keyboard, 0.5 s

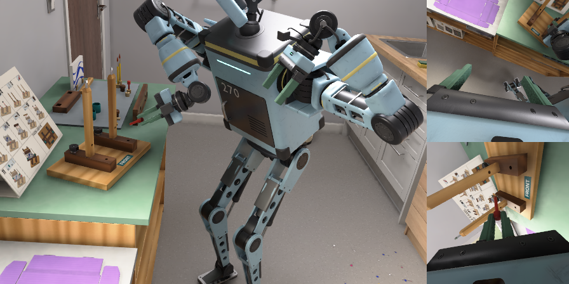R -185 586 1288, -87 49 -7, 50 84 -21, 14. L 194 380 1079, -50 86 -8, -16 0 99, 110. Base. Camera 765, 4 45 89, 100 -8 0

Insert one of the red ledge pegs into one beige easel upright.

R> a28 f33 s41 i17 q8 j9 x14
